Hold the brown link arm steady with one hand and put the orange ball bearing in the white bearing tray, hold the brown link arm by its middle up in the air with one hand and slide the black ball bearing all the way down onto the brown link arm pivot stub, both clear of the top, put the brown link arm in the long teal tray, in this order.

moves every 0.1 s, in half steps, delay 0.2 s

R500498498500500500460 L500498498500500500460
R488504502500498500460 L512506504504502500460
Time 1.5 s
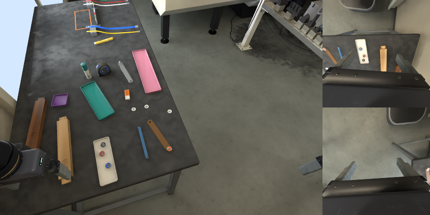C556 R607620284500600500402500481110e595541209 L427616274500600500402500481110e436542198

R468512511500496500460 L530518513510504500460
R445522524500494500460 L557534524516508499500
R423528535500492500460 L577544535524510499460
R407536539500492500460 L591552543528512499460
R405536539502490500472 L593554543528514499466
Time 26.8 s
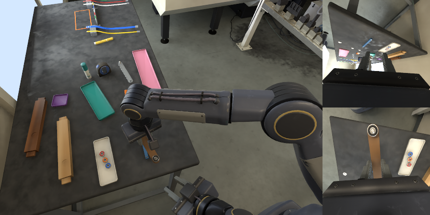C556 R484646314500600500418500443024e559570299 L509642278446569548434500425033e552537207

B505423581
B506424582
B506421584
B506422583
B506420585
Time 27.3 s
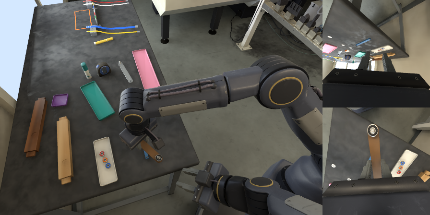C556 R483646311500600500437500422024e559570318 L516642284435569530458500409033e578537228

B506423582
B505423582
B505423582
B506422583
R502498504 B506424580
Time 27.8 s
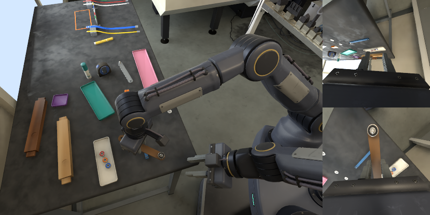C556 R482647307500600500464500407024e552570337 L522642291429569509487500401033e598537257

B505424580
B505426580
B505429576
B505430575
B504434570
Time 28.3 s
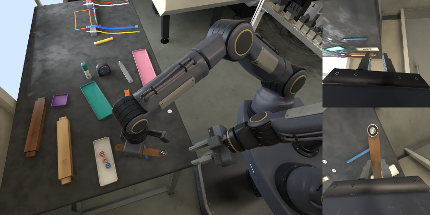C556 R482646304500600500492500400024e541570352 L525642300429569488516500401033e607537288

B504435569
B503439565
B503441563
B503445559
B503447556
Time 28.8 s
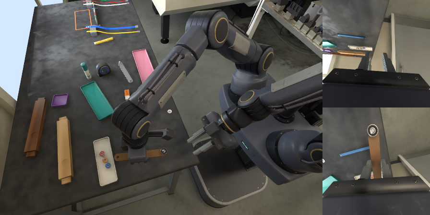C556 R482647301500600500516500401024e528570362 L525642308434569472539500408033e608537316

B502451551
B501455547
B501460543
B502463539
B501468534
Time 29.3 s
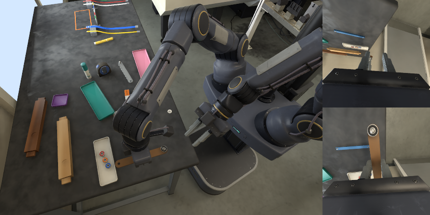C556 R484647299500600500534500406024e517569368 L524642314440569460555500417033e605537337

B501473529
B500477525
B500481520
B500485515
B501490510
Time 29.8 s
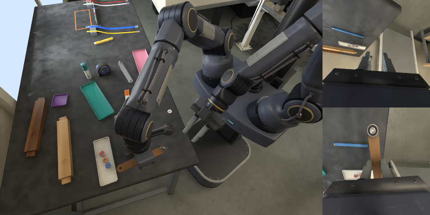C556 R484647298500600500543500410024e511569370 L523642317445569454564500423033e601537348

B500495505
hold
hold
hold
hold
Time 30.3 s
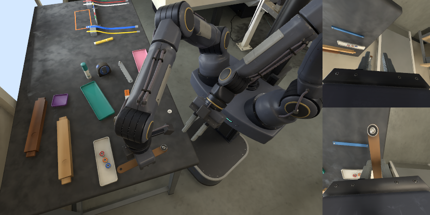C556 R484647298500600500545500411024e509569370 L523642317445569453565500424033e600537350

R489498518500508500500
R473498539500518500500
R458496559500528500500
R448498572500534500500
R443498580500538500500
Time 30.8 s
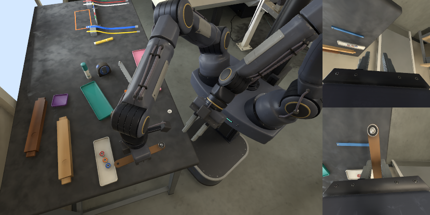C556 R479647305500600500535500406024e508567375 L523642317445569453565500424033e600537350

R445498578500538498500
R443496578500538500500
R443498580500538500500
R445498578500538500500
R443500578502538500500
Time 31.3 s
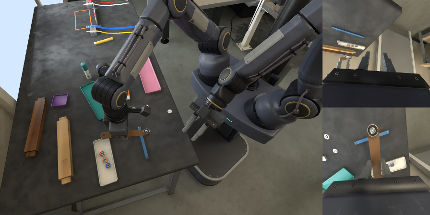C556 R464647325500600500501500400024e504562388 L523642317445569453565500424033e600537350

R446506574502536500500
R444512576500536500500
R446518574500536500500
R448522572500536500500
R450526570500534500500
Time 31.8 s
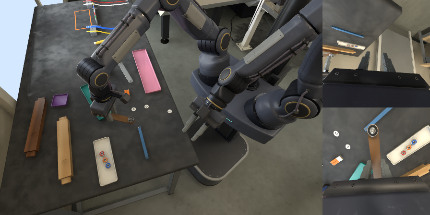C556 R449649344500600500468500405024e500561396 L523642317445569453565500424033e600537350

R450528570500534502500
R448530570500534502500e473520525
R450528568500532500500
R450530570500534500500
R452530568500534500500
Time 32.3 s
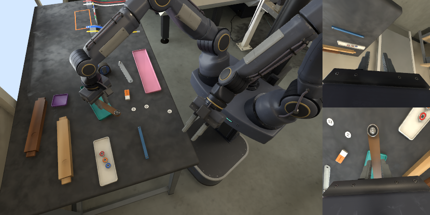C556 R435657362500600500441500420024e494565402 L523642317445569453565500424033e600537350

R452530566500532502500
R452528566500532502500
R460524555500526500500
R469518543500520500500
R485508523500512500500
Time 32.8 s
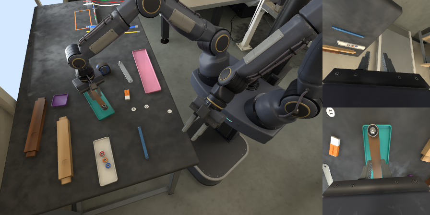C556 R422666379500600500420500439024e487572406 L523642317445569453565500424033e600537350

hold
hold
hold
hold
hold
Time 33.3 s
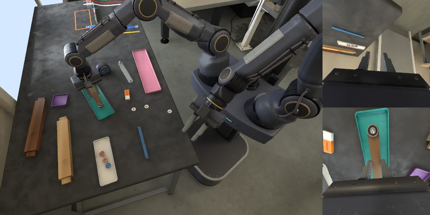C556 R420667382501600500417500444024e486574407 L523642317445569453565500424033e600537350

hold
R504496498
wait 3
R502516500
R500536500
R502544500
R502534500
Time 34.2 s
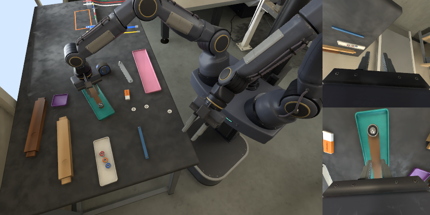C556 R420669382501600500417501444024e485576406 L523642317445569453565500424033e600537350

R502520502
R502510502500500502510
R502502500500500502508
hold
hold
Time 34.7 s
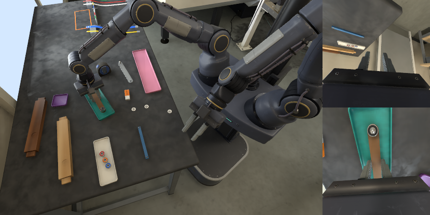C556 R420677382500600500417500444024e484578406 L523642317445569453565500424033e600537350

hold
hold
R504494500
R504476500
R504456500
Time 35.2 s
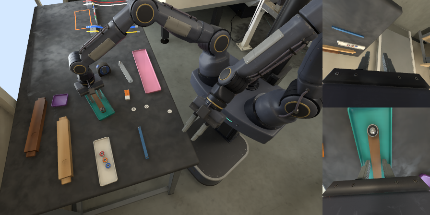C556 R420676382500600500417500444032e484578406 L523642317445569453565500424033e600537350

R508432500
R516418501500500500540 L504498500500500500540
R534410501500500500540 L504498500500500500540
R548414502500500500540 L502498500500500500540
R546432500500500498540 L502500500500500500540
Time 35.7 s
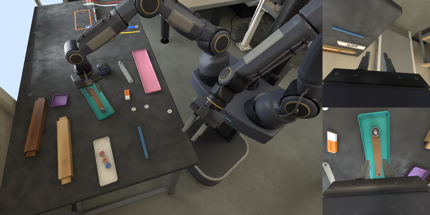C556 R423660382500600500417500444032e490568408 L523642317446569453565500424033e600537350

R534450501500500498540 L502500500500500500540
R518476501500500498540 L502500500500500500540
R508490500500500500540 L502498500500500502540
R502498498500500500538 L504498500500500502534
L504498500500500500500
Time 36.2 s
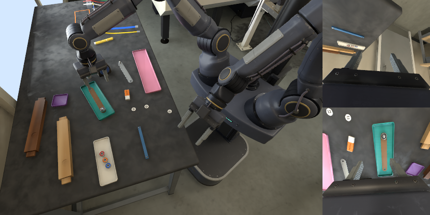C556 R430649382500600500417500444078e497560411 L523642317445569453565500424090e600537350

hold
hold
hold
hold
hold
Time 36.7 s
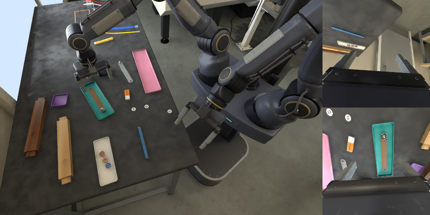C556 R430649382500600500417500444110e497560411 L523642317445569453565500424110e600537350

hold
hold
hold
hold
hold
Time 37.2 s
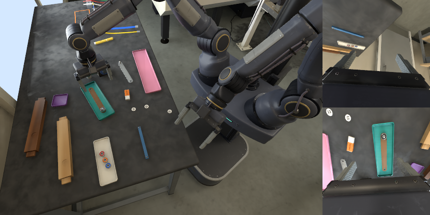C556 R430649382500600500417500444110e497560411 L523642317445569453565500424110e600537350

done
